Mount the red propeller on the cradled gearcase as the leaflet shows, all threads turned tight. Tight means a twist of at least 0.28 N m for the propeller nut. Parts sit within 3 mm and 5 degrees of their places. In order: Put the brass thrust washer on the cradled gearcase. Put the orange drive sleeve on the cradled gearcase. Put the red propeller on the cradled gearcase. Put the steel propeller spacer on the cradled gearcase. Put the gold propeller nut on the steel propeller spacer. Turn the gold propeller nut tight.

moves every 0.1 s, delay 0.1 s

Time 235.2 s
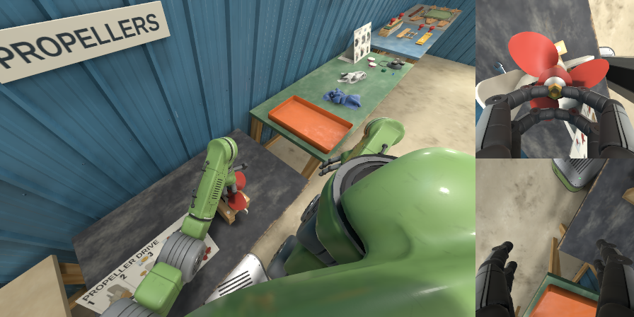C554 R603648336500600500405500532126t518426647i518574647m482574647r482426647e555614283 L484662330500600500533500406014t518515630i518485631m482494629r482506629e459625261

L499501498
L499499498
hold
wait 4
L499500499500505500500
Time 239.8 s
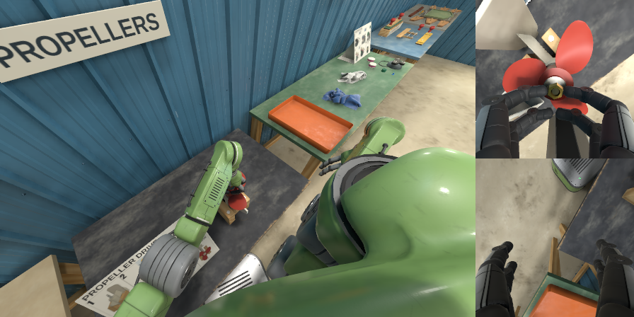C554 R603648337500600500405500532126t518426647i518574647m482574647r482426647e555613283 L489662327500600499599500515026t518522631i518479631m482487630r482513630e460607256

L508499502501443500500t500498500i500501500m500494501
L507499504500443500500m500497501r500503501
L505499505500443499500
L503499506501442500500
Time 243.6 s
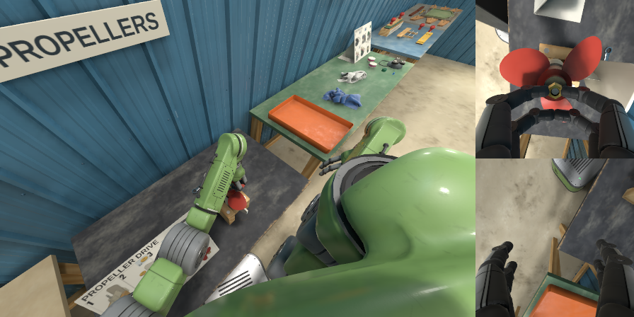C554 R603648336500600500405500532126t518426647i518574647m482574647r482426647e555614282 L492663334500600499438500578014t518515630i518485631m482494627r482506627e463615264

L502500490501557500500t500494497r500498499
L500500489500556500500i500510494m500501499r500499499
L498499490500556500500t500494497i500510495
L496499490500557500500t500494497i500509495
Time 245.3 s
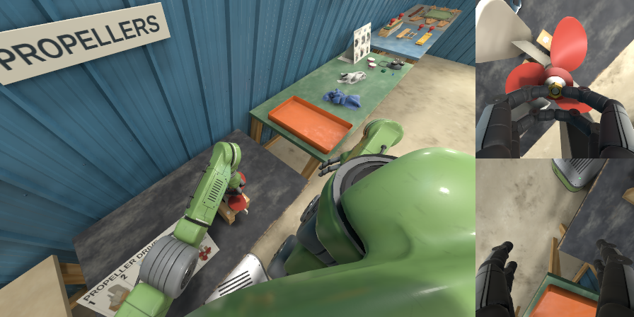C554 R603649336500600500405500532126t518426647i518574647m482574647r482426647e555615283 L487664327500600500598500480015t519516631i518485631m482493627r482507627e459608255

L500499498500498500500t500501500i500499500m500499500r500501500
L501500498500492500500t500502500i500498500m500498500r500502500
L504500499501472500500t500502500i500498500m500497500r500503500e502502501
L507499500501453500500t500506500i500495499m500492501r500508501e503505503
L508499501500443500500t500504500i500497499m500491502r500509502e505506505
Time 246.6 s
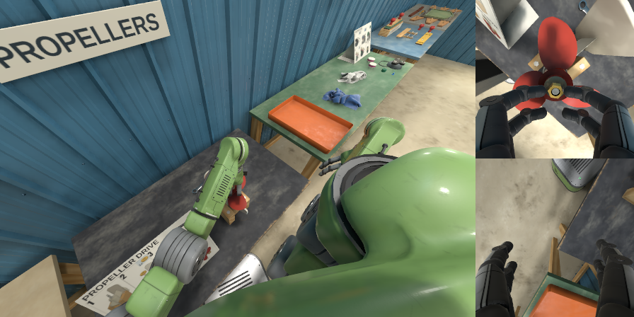C554 R603648336500600500405500532126t518426647i518574647m482574647r482426647e555613283 L493662332500600500478500598024t519520631i518480631m482481630r482519630e463615263

L494499507500440500500
L493499505501440500500
L492500503501440500500
L491500501500440500500
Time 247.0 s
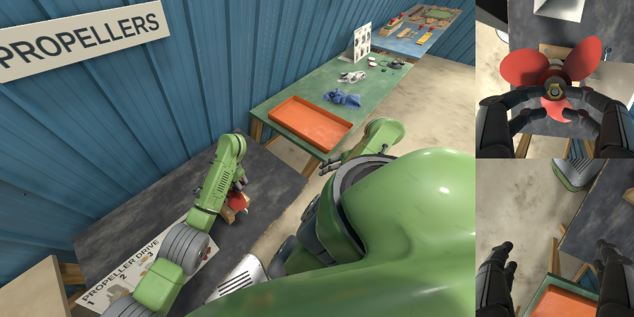C554 R603648336500600500405500532126t518426647i518574647m482574647r482426647e555613283 L490662335499600500412499547024t519520631i518480631m482481630r482519630e462618265

L490499500500440500500
L491499498500441500500e497505500
L491500496500441500500e496505497
L491499494500440500500
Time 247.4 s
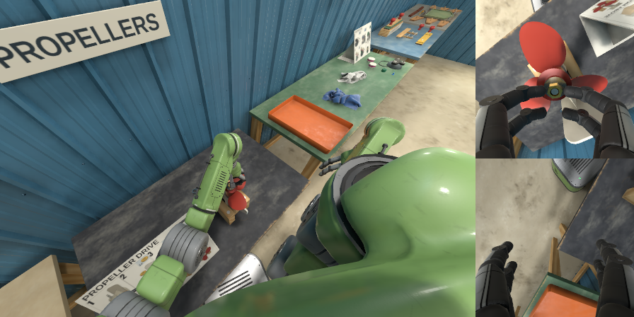C554 R603648336500600500405500532126t518426647i518574647m482574647r482426647e555613283 L487663335500600500407499463024t519520631i518480631m482481630r482519630e461621265

L493499492500440500500
L495499491500440500500e497506495
L496500490500440500500e497502493
L498499490500440500500
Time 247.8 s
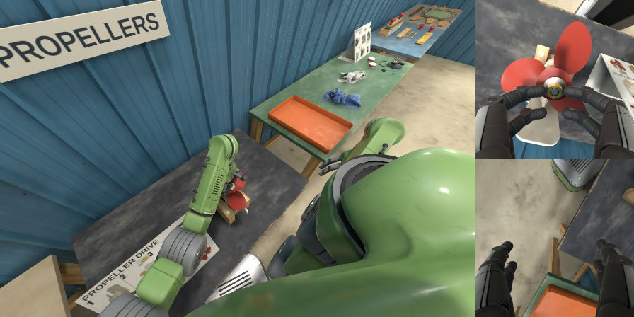C554 R603648336500600500405500532126t518426647i518574647m482574647r482426647e555613283 L484663333500600500468500405024t519520631i518480631m482481630r482519630e460623263

L499500490500445500500
L500499494500465500500
L500500497500486500500
hold
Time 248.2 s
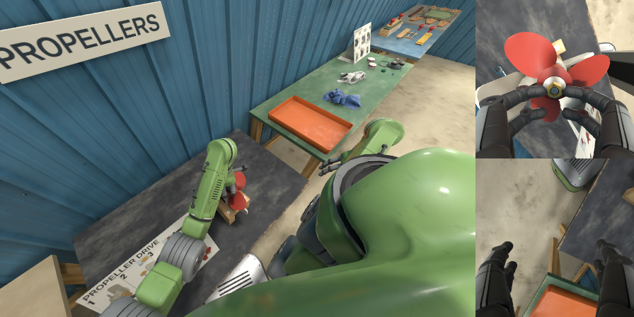C554 R603649337500600500405500532126t518426647i518574647m482574647r482426647e555614283 L484663330500600500531500405024t519520631i518480631m482481630r482519630e459626262

hold
Lt500497500i500503500m500503500r500497500
L499499498t500495500i500505500m500505500r500495500
Lt500495500
L499499499500501500500t500496500i500505500m500505500r500495500
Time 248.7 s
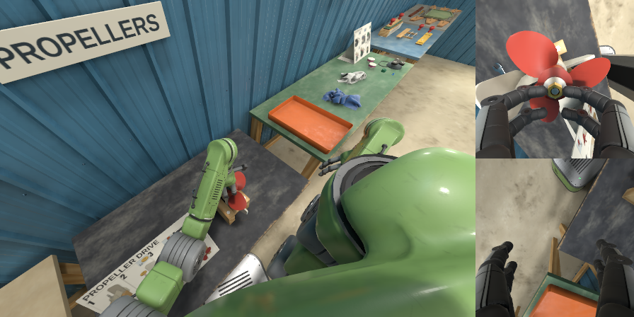C554 R603649336500600500405500532126t518426647i518574647m482574647r482426647e555614283 L484663330500600500531500405018t519516631i518483631m482484630r482516630e459626261

L499499500500506500500t500500499i500502499m500502499r500498499
L499499501500514500500t500498497i500507496m500505497r500495497
L499500503500531500500t500494495i500511493m500509494r500491494
L500499506500548500500t500493496i500512494m500509495r500491495
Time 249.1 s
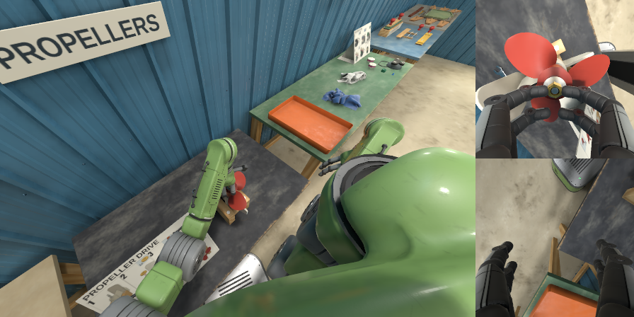C554 R603649336500600500405500532126t518426647i518574647m482574647r482426647e555614283 L484663331500600499517499401016t519516630i518484630m482488629r482512629e459625262

L502499507501557500500t500492497i500513494m500508497r500492497
L503499506501559500500t500491497i500514494
L505499505500560500500t500491496
L506499504500559500500i500514493m500505498r500495498
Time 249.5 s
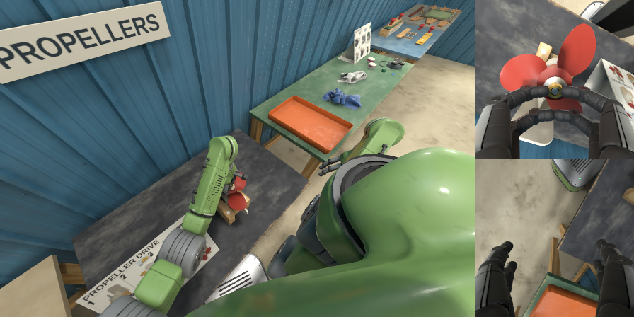C554 R604649336500600500405500532126t518426647i518574647m482574647r482426647e555614283 L485663334499600500440500420014t519514630i518484631m482494627r482506627e461621264

L508499503500559500500m500504498
L509499501500559500500t500493496i500513493m500503498r500497498
L509499498500559500500t500494497i500512494m500502499r500498499
L509499497500559499500i500511495
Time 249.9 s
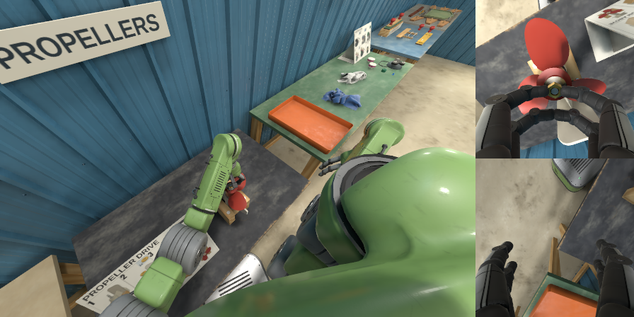C554 R604649336500600500405500532126t518426647i518574647m482574647r482426647e555614283 L488663336499600500400499493014t519515631i518485631m482494627r482506627e462617265

L508500495500559500500t500495497m500501500r500499500
L507499493500559500500i500510495
L506499491500560500500i500509495
L504500490500560500500m500501499r500499499
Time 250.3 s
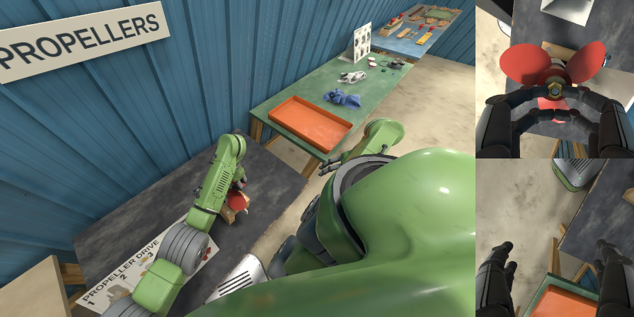C554 R603649336500600500405500532126t518426647i518574647m482574647r482426647e555614283 L492663334500600500429500570014t519515631i518485631m482493628r482507628e463614264

L502500489500559500500r500500499
L501499489500559499500
L498499489500559499500r500499499
L497499489500559500500t500493497i500510495m500502499r500497499
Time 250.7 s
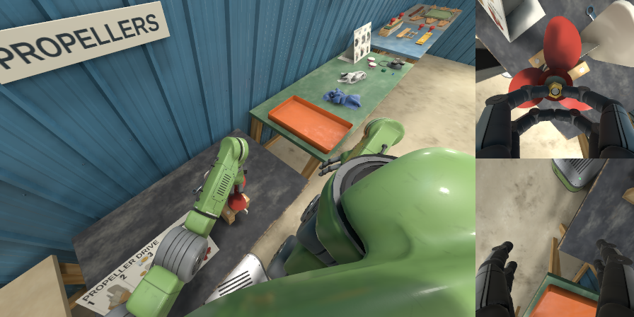C554 R603649336500600500405500532126t518426647i518574647m482574647r482426647e555614283 L493663331500600500507500600015t519515631i518485631m482493627r482507627e462612260

L495500490501559500500t500492496i500511494m500503498r500496498
L493500491500559500500
L492499493500559500500
L491499495500559500500t500493496m500503499
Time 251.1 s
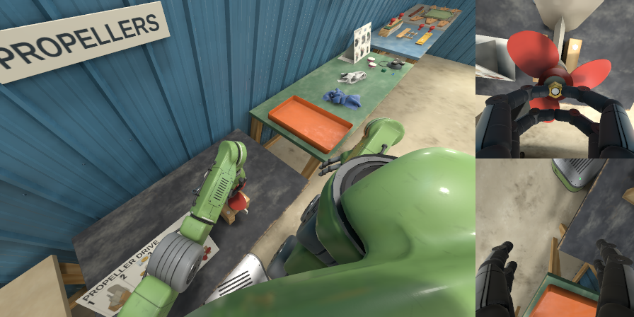C554 R603649336500600500405500532126t518426647i518574647m482574647r482426647e555614283 L491663328500600500580500560014t519515631i518485631m482493627r482506627e460609257

L490499497500559500500
L491499498500555500500
L494499499500535500500i500510495m500502499r500498499
L497499499500514500500
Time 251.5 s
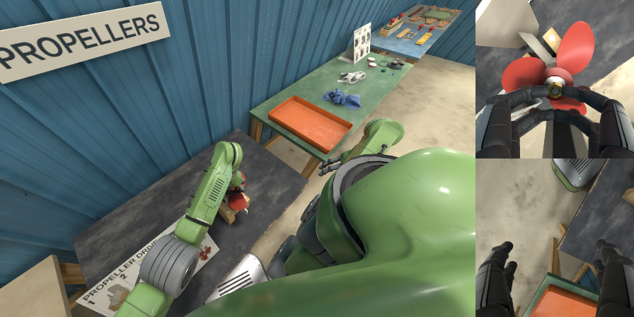C554 R603649337500600500405500532126t518426647i518574647m482574647r482426647e555614283 L488663327500600500599500485014t519515631i518485631m482494627r482506627e459606256

L499499499
Lt499494497
Lt500495497i500508496m500501499r500499499
Lt500498499i500503499m500501500r500499500
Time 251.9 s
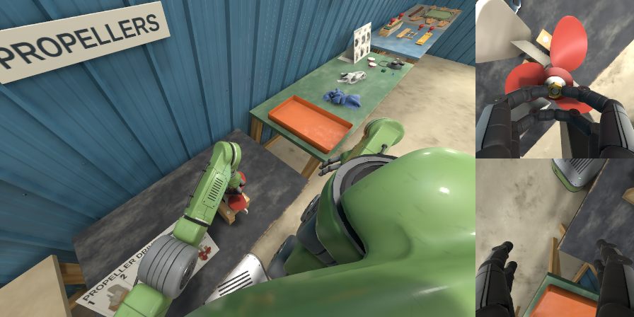C554 R603649337500600500405500532126t518426647i518574647m482574647r482426647e555614283 L487663327500600500598500479014t519515631i518485631m482493627r482506627e459606256

L500499499500499500500t500501500i500499500m500499500r500501500
L500499499501497500500t500501500r500501500
L501500499501492500500t500502500i500498500m500498500r500502500
L504500498500473500500t500502500i500498500m500497500r500503500
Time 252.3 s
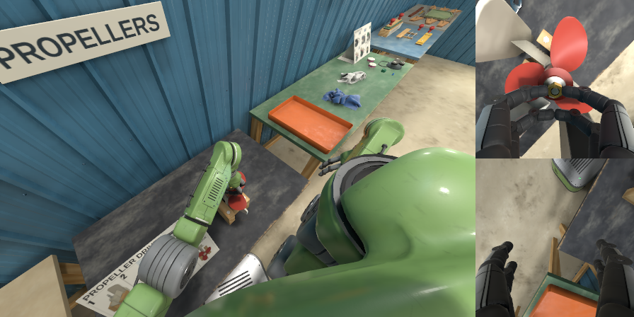C554 R603649337500600500405500532126t518426647i518574647m482574647r482426647e555614283 L488663327500600500598500482018t519517631i518483631m482492627r482508627e459607255

L507499499500453499500t500505500i500495500m500492501r500508501
L508499501500442500500t500503500m500491502r500509502
L507500502500440500500i500498499m500492502r500508502
L507500504500440500500t500499500i500501500m500495502r500505502
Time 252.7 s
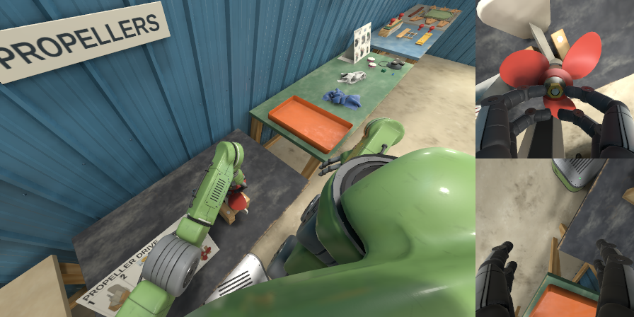C554 R603649337500600500405500532126t518426647i518574647m482574647r482426647e555614283 L491663328500600500588500547026t519521631i518479631m482485629r482515629e461610257

L505500505500441500500i500501500
L504499506500441500500i500501500m500498501r500502501
L502499507500440500500
L500499508500440500500
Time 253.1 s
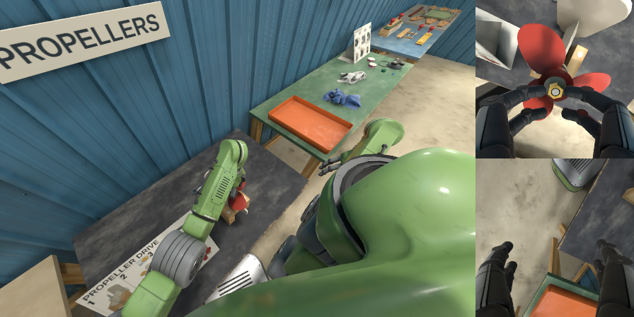C554 R603649336500600500405500532126t518426647i518574647m482574647r482426647e555614283 L493663330500600500522500598024t519520631i518480631m482481630r482519630e462614261

L497499508501440500500
L496499507501440500500
L494499506500440500500
L493499504500440500500
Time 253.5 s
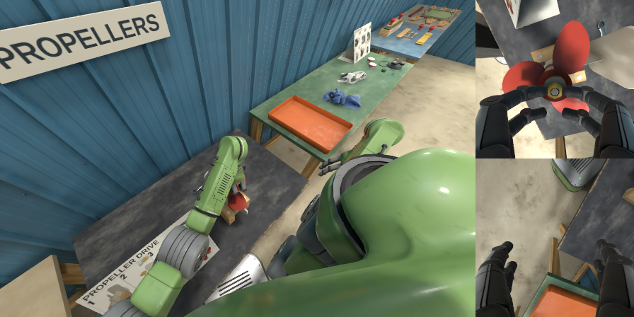C554 R603649336500600500405500532126t518426647i518574647m482574647r482426647e555614283 L492663334500600500439500580024t519520631i518480631m482481630r482519630e463617264

L492500503500440500500e498505505
L491500501500440500500e497504501
L490499500500440500500
L490499498500440500500
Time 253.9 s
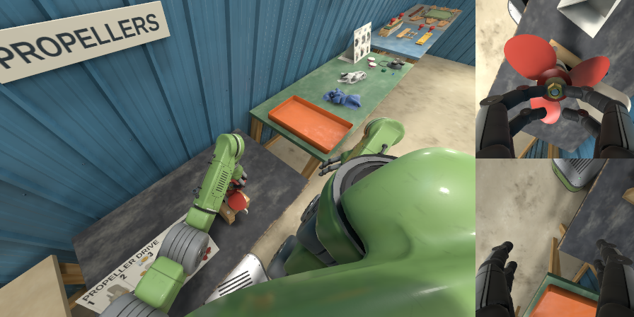C554 R603648336500600500405500532126t518426647i518574647m482574647r482426647e555613283 L489663335500600500400500505024t519520631i518480631m482481630r482519630e462619265

L491499496500440500500
L492500494500440500500
L493500492500441500500
L495499491500441500500e498506495
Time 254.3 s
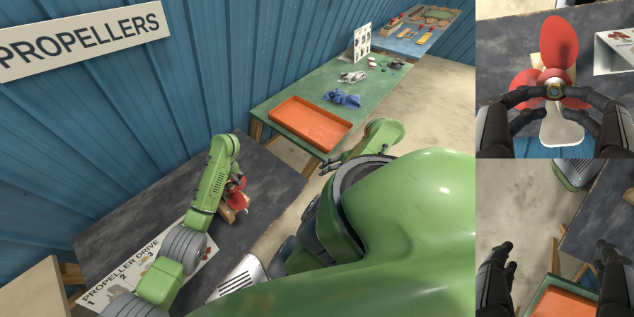C554 R603648336500600500405500532126t518426647i518574647m482574647r482426647e555613283 L485663334500600500432500427024t519520631i518480631m482481630r482519630e460623264

L496499490500440500500e498502494
L498499490500440500500e499502493
L500500490500444500500
L500500493500464500500
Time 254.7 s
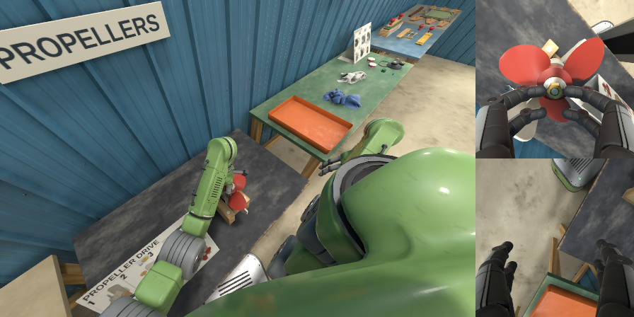C554 R603649336500600500405500532126t518426647i518574647m482574647r482426647e555614283 L484663331500600500510500401024t519520631i518480631m482481630r482519630e459625262

hold
hold
hold
Lt500494500i500505500m500505500r500495500
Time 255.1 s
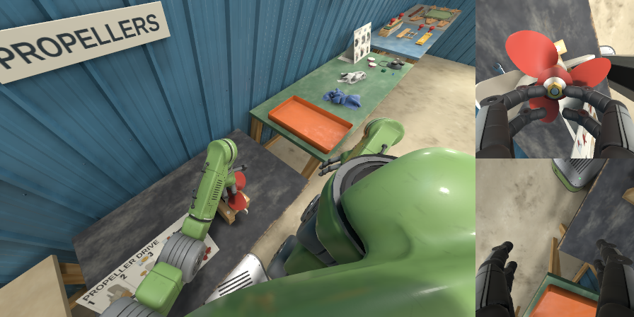C554 R603649336500600500405500532126t518426647i518574647m482574647r482426647e555614283 L484663330500600500532500405024t519520631i518480631m482481630r482519630e459626261

hold
Li500505500m500505500
L500499499500501500500t500502499i500501499m500505500r500495500
L499499500500506500500t500499498i500505497m500503498r500497498
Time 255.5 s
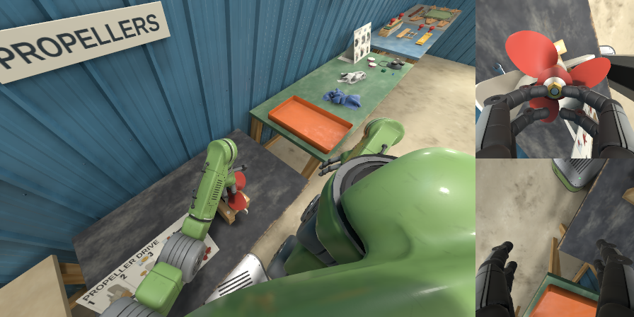C554 R603649336500600500405500532126t518426647i518574647m482574647r482426647e555614283 L484663330500600500531500405017t519516631i518483631m482486630r482514630e459626261

L499499501500514500500t500495497i500510495m500507496r500493496
L499499503500531500500t500492496i500513493m500509494r500491494
L500499506500548500500
L502499507501557500500t500491495i500514493m500506497r500494497
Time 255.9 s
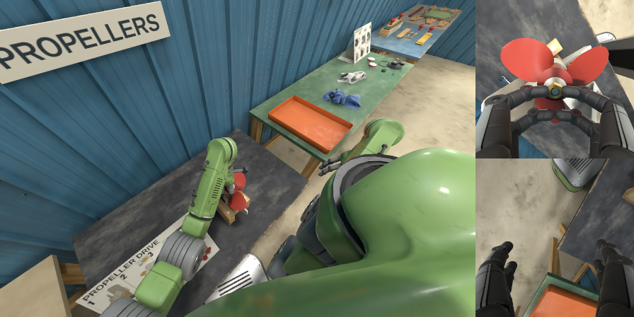C554 R603649336500600500405500532126t518426647i518574647m482574647r482426647e555614283 L484663332500600499489499401015t519515630i518485630m482493626r482507626e460624263

L503499506501559500500r500495499
L505499505500559500500t499491496
L506499504500559500500
L507499503500559500500
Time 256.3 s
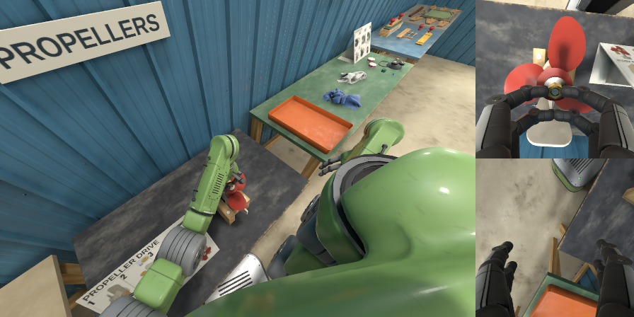C554 R604649336500600500405500532126t518426647i518574647m482574647r482426647e555614283 L486663335500600500418499443014t518515630i518485631m482493627r482506627e461620264

L508499501500560500500
L509499499500560500500t501492496i500513494m500504499r500497499
L509499497500559500500t501493496i500512494m500503499r500498499
L508500495500559499500
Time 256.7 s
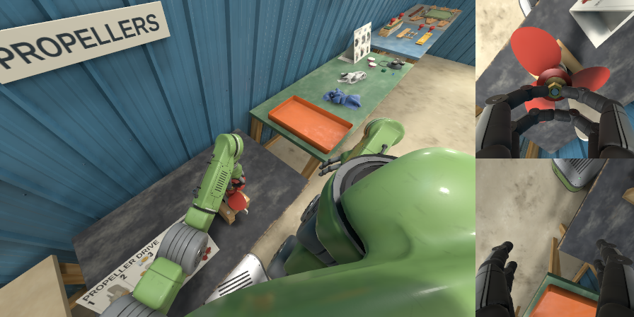C554 R603649336500600500405500532126t518426647i518574647m482574647r482426647e555614283 L490663335499600500403499525014t519515631i518485631m482493627r482506627e462616265

L507500493500559499500t500494496i500511495m500502499r500499499
L506499492500559500500i500510495m500501499
L504499491501559500500t499494497m500501500
L503499490501559500500
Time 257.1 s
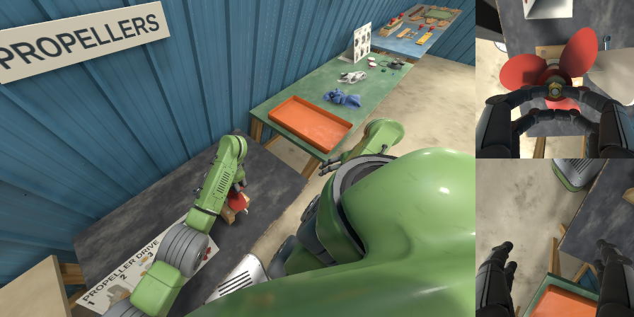C554 R603649336500600500405500532126t518426647i518574647m482574647r482426647e555614283 L492663333500600500455500589014t519515631i518485631m482493627r482506627e462614263

L501500489500559500500i500511495m500502499
L499500489500559500500
L497499490500559500500
L495499490500559500500
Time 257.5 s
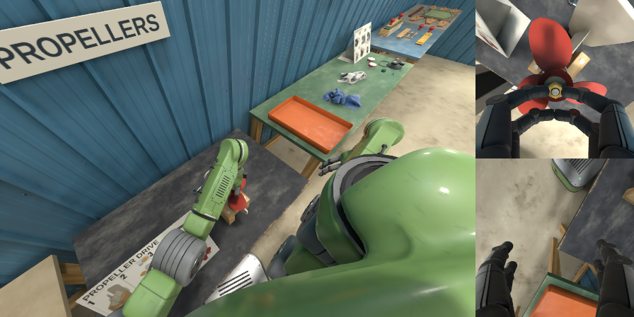C554 R603649336500600500405500532126t518426647i518574647m482574647r482426647e555614283 L493664330500600500538500593014t518515631i518485631m482493627r482507627e462611259

L494500491500559500500
L492500493500559500500
L491499494500559500500
L491499496500559500500i499509495m500501499
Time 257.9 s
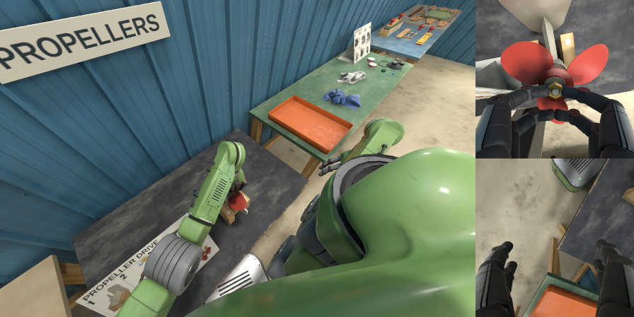C554 R603649336500600500405500532126t518426647i518574647m482574647r482426647e555614283 L490664327500600500591500542014t518515631i518485631m482493627r482507627e460609257

L491500498500555500500
L494500499500536500500
hold
Lt501493496i499510495m500502499
